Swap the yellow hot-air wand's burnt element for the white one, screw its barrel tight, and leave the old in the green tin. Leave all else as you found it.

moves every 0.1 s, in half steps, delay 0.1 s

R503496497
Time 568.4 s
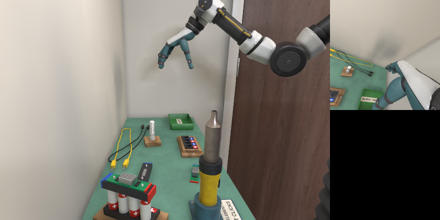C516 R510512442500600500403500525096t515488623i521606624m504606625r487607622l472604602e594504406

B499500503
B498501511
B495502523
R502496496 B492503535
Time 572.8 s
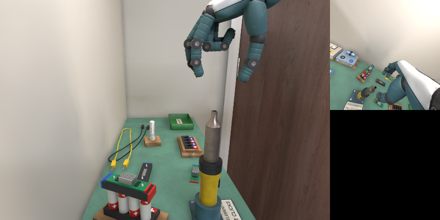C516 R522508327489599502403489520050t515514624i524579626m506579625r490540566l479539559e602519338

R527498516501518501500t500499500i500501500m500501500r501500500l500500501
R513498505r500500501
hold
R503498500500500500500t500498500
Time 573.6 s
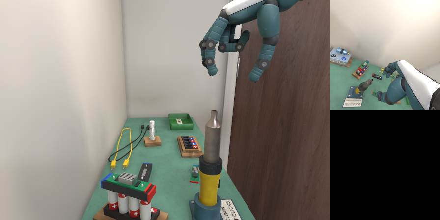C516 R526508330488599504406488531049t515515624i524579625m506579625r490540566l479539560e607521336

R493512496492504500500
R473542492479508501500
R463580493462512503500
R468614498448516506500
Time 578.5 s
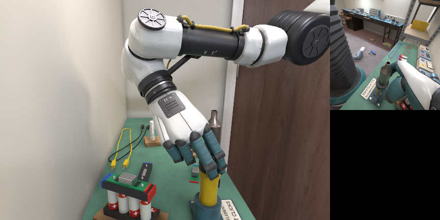C516 R518548327543590509519500402037t514521624i524574626m505572625r490543556l478542551e566493355

R504474507500572500500i500503500m501506500r500498506l500499504
R506472506500578500500t500506500i500494500m501496500r500498509l501498508
R506468506500586500500t500507500i500495500m500495500
R508464506500594500500i500494500m500495500
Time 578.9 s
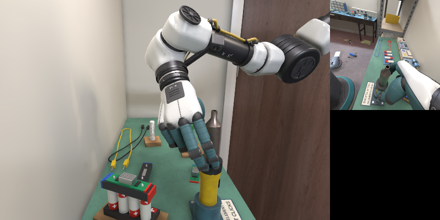C516 R518544328542590489473501404044t515517624i524576626m506576625r490540563l478540557e577504375

R510462504500596503500t500504500i500495500m500495500
R513462502503596506500i500497500m500498500l501500500
R511466497508592509500t501517496i499491498m500492498r500500498l501500498
R510470493511588509500t500506499i500495499m500497499r501500500l500500499
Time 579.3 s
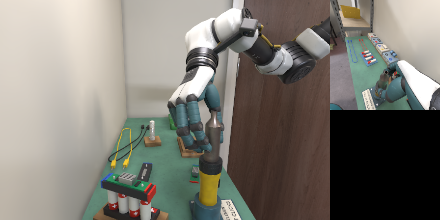C516 R519538329526592469423501437033t515523624i524571626m506571625r490540566l479539560e592507396

R509474492515584510500t500499501i501500500m500499501r500500501
R506478492518584507500t500493502i501503501l500500501
R504484493520582503500
R504488493521584499500t500498500
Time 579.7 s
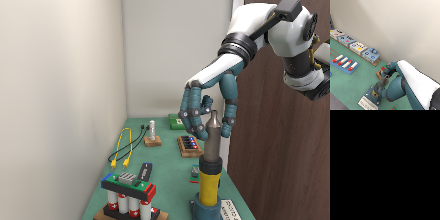C516 R519533328504595470401499486029t515525625i524569626m506569626r490540566l478539559e604518387

R504494493523588495500
R504496490524592491500
R503500489526596486500
R502498487524602485500t500504500i499495500m500495500
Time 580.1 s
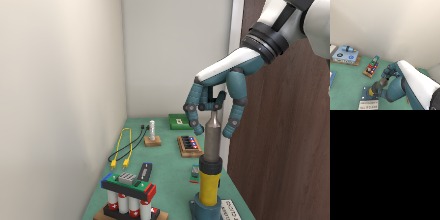C516 R519532328493598484409500542031t515524624i524570626m506569626r490540566l478539560e610525355

R500498489520592483500t500505500i499493500m500494500
R500496492516574485500t500505500m500494500
R502498496509548489500t500505500i500496500m500496500
R503498497504526493500t500504499i500497499m500497498
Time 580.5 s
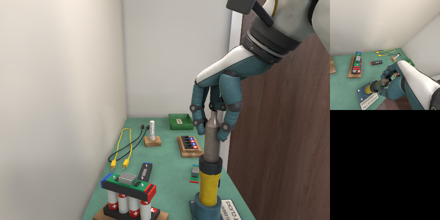C516 R519533327498600499444500583021t515528625i523564626m506565626r490540566l478539560e603518335

R504496496502488496500t502518494i499491496m499490495r500500498l500500498
R504496496501450499500t504530488i498485494m499485493r500500497l501500497
R504496499500412500500t503527489m499486494
R503496500500386500500t503527489i498484495m500485494r500500497l501501497
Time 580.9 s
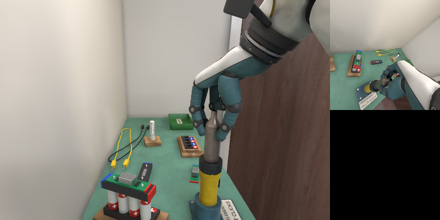C516 R519533327500600500434500576017t516531624i524563625m506563625r490540564l479539557e602518334

R503496500500374500500r500500497
R501496501500370500500t502524490i497486495m500487494l500500498
R503496500499376501500t502523492i497488496m500488495r500500497l500500498
R501496499499382501500t501519494i497489497m500490496l500500498
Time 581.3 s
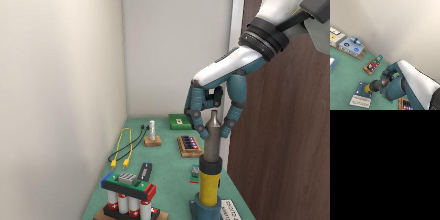C516 R519533327500600500400500506017t516530624i524562625m506563625r490540561l479540555e608524349

R501496499500388500500t500517495i498490497m500491497r500501497l500501498
R501496499500388500500t500516495i498491497m500492497l500501498
R501496499500388500500t500514495i499492497m500494497r500501498l500501498
R503496500499384499500t500513496i499493498r500501498
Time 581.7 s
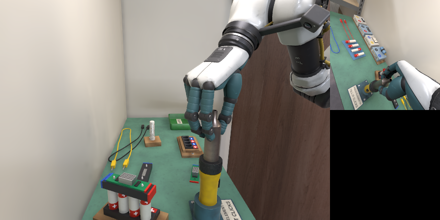C516 R519533327500600501422500437018t516529624i524562625m507562625r490541558l478541552e601520375

R500496500499380499500t500515495m499493497l500501499
R500496500499374499500t501519494i498491497m499491497r500501499
R500496500499372499500t501522493i498489496m499490496r500502499
R499496499499386499500
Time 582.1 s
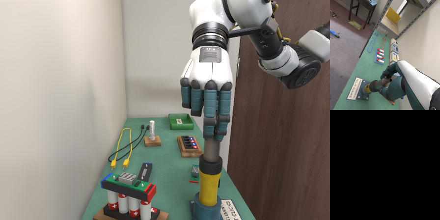C516 R519533327499600500489500401017t516530624i524562625m506562625r490542556l478542551e588509387

R499496499499408499500t501519494i498490497
R500496497500440500500t500509498i499495499m500496499r500499500
R501496499501466499500t499500500i500501500m500501500
R501496499501506499500t499498500i500503500m500503500
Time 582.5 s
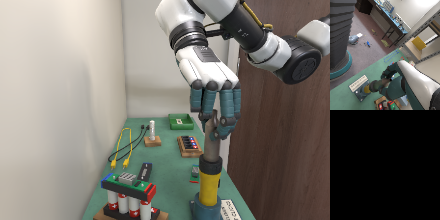C516 R519533327499600499542499409018t517529624i524563626m506562625r490542556l478542551e578505375

R500496500501546499500t499496500i500505500m500505500
R501498501503584500500m500505500
R504498502503608500500t499497499
R506498500500622500500t499499500i500502500m500503500r500499503l500499501
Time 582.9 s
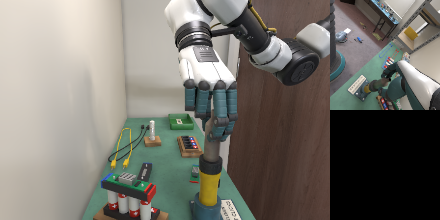C516 R519533327500600501511501401027t516525624i524567626m506567625r490542556l478542551e581506380

R504496499499626501500i500502500r500499504l501498505
R503496497499624501500r500499508l500499503
R504496496499620501500m501500500l501498505
R503498497500616500500l500499504
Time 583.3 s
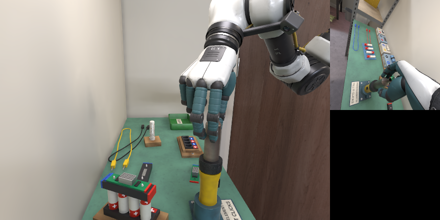C516 R519532328500600500437500423030t515524624i524569626m506569625r490540562l478540555e594514386

R503498497503614500500r500500502
R501500499503612500500r500500502l500500502
R503500497503616500500
R503500497501622499500l501500501
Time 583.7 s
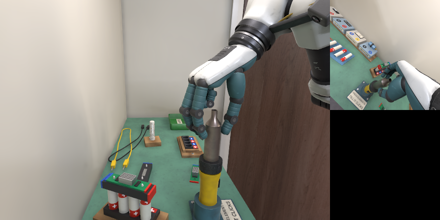C516 R519532328499600499401499485030t515524624i524569626m507569625r490540565l478539559e605523364

R503498494503628497500
R502498496503632497500t500501500i500498500m500499500
R502498496503620497500t500505500i500494500m500495500
R503498497503596500500
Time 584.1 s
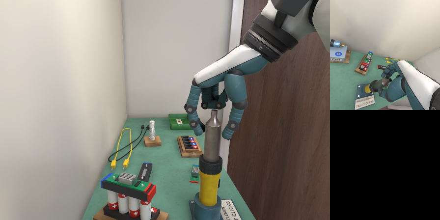C516 R519533327500600499421500561029t515525624i524569626m507569625r490541566l479539559e606521340

R503496497501564499500t500505500i500494500m500495500
R504496499501536499500t499500500i500498500m500499500
R504496499501516499500t501516495i498492497m499492497r500500498l500500499
Rt503530488i497485494m499486493r500500497l500500497
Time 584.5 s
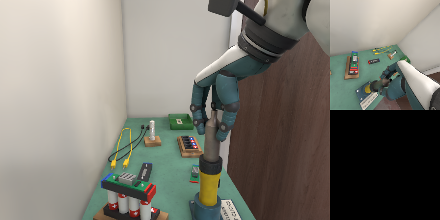C516 R519533327500600500450500587021t515528625i524563626m507565626r490541566l479539559e600516333

Rt504531487i497485494m499485493
Rr500500497
Rt503529487i498485494m499485493r500500497l501501498
R506494500500494500500t503528489i498485495l501501498
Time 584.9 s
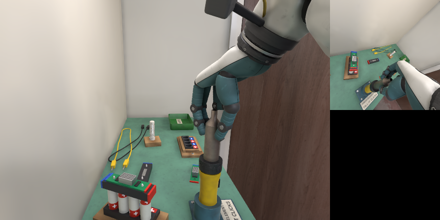C516 R519533327500600500451500587017t516531624i524562625m506564625r490540562l479539556e600516332

R506494500500468500500t502526489i498486495m500486494r500500497l501501498
R504496502500438500500t501524490i497487495m500487494l500500498
R504496502499402499500t500522492i497488496m500488495r499500497l500500498
R504496502500382500500t500520493i497489497m500489496l500500498
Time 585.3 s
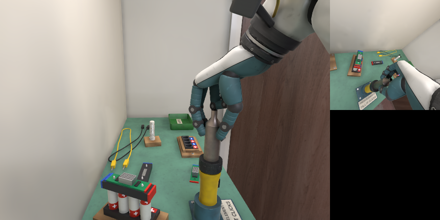C516 R519533327500600500432500573017t517531624i524562625m506564625r491540559l479540554e603518334

R503496503500370500500t499520493i498490497m500490496r500501498
R503496503500370503500t499519493m500491496l500501499
R503496503499376501500t498518494r500501499l500501499
R503494503500382500500i498491497m500492497r499501499
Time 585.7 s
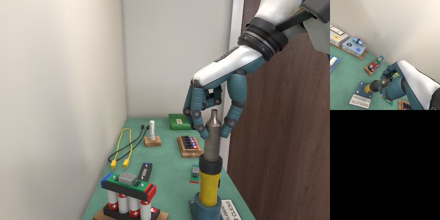C516 R519533327500600500400500501017t517531624i524562625m505563625r490541557l479541552e607524351

R501494501500386500500t498520493i498490496m500491496l500501499
R501496501500386500500
R501496501499384501500t498523492i498488496m500490496r500501499
R501496501499380501500t498525490m500489495
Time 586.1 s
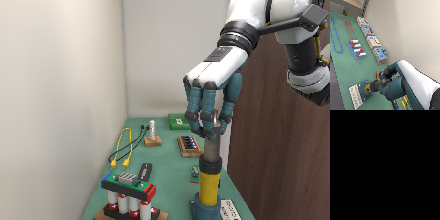C516 R519533327500600501425501434017t517531624i524562625m505563624r490542556l478542551e600519377

R500494500500374500500t499527489i498486495m500487494r500501499
R499496501499372499500t499526490
R499494499499374499500t499525490
R499494499497392500500i497487495
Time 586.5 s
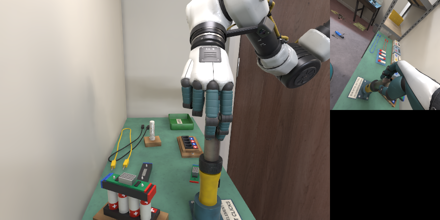C516 R519533328500600501494501400016t516531624i525562625m506564625r490543556l478542551e587509386

R500494497497416500500t499518493i498490497m500490496
R500494497499446501500t499507498i499497499m500497499
R500494497499474501500t500499500i500501500m500501500
R501494499500516500500t500497500i500503500m500503500
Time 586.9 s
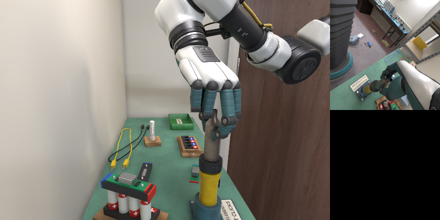C516 R519533328500600500542500409018t517530624i525562625m506564625r490543556l478542551e578505375

R501496499500554500500t499496500i500504500m500505500
R503496500500592500500
R504496502501612501500m500501500
R506496500499622501500t500498500i500502500m500500501r500499504l500498503
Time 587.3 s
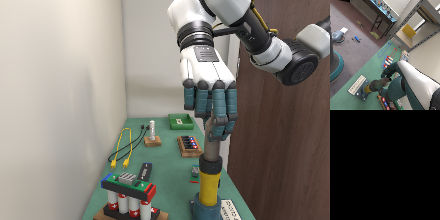C516 R519533328500600501505501400027t516526624i525567625m506569625r490543556l478542551e582506381

R506496497499626501500t499499500l500498504
R504496496499622501500r500499504
R503498494500618500500t499499500i499501500r500500503l500500503
R502498496500616500500i499501500m500501499r500501503l500500503
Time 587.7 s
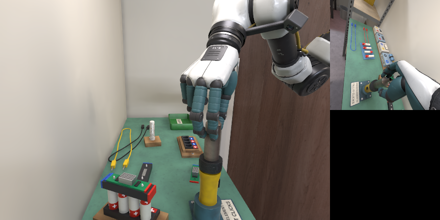C516 R519532328500600500433500426028t515525624i525568625m506569626r490541560l478540554e595514386

R503500497501614499500r500501503
R503498497503614500500r500500502
R503500497503618500500r500500502l501500502
R503500497501624499500
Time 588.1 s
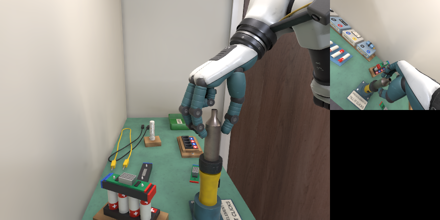C516 R519532328500600499400500491030t515524624i524569625m506570625r490542563l478540557e606524362

R504498496503628497500r500499501
R503498494503628497500t500503500i500496500m501496500r500498502l501499501
R503498494504612499500
R502498496503588500500t500503500i500496500
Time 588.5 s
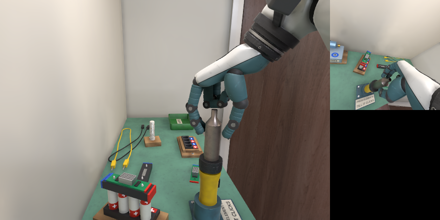C516 R519532328500600499424500565027t515526624i524567625m506568625r490541565l479540559e606521339

R501496499501556499500t500503500i500496500m500496500
Ri500496500m500496500
R504496499500486500500t500503500
R504496499500448500500t501511497i499495498m499496498r500500499
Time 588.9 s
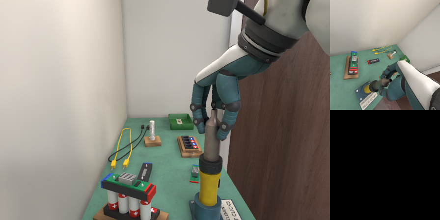C516 R519532327500600500450500586021t515528624i524563626m507564625r490540566l479539559e600516333

R504498499500410500500t503526491i498488496m499489495r500500497l500500498
R503496500500384500500t504536483i497481492m499483491
R503496500500372500500r500500497l501500497
R503496500500370500500t503535484i497480492m499483492r500500497
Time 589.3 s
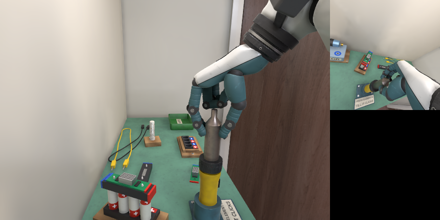C516 R519533327500600500410500544017t516531623i524563625m506563624r490540563l479539558e606521340

R501496501499376501500t502533485i496481493l501501498
R501496501499382501500t502530487i496483494m499484493r500500497l500500498
R503496500500386500500t501527489i496485495m500487495l500500498
R501496499500388500500t500524491i498486495m501489496r500501497l500500498
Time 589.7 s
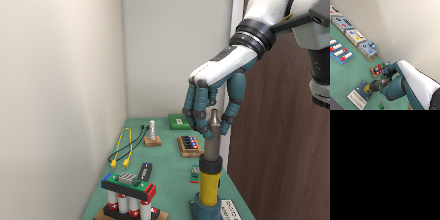C516 R519532328500600500405500467016t516531624i524563625m505562624r490540560l479540555e605523363

R500496500499388499500t500521492i498487495m501490496l500501498
R500496500499382499500t499519493i498488496m501491496r500501498l500501498
R500496500499378499500t499517495i498490497m500492497r500501498
R500496500499374499500l500501499
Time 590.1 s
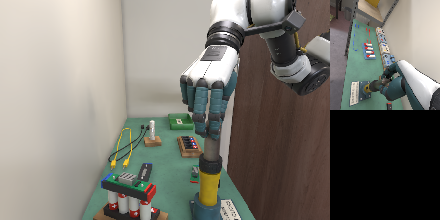C516 R519532328500600501453500412017t516531624i524563625m506563625r490541558l479540552e595514386

R500496500499376499500t500519493i498489496m500491496r499501499l500501499
R500496500499390499500r499501499
R501496499500412500500t499516495i499490497m500492497
R501496499501442499500t500507498i500496499m500497499
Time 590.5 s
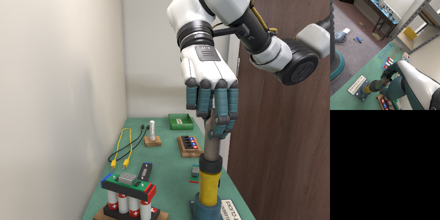C516 R519532328500600500525500403017t516530624i523563625m506562625r490542556l478541551e581506381

R503496500501468499500t500499500i500501500m500501500r501499500
R503496500501510499500t500498500i499503500m500503500
R503496500500548500500t499496500i499505500m500505500
R503496503500586500500
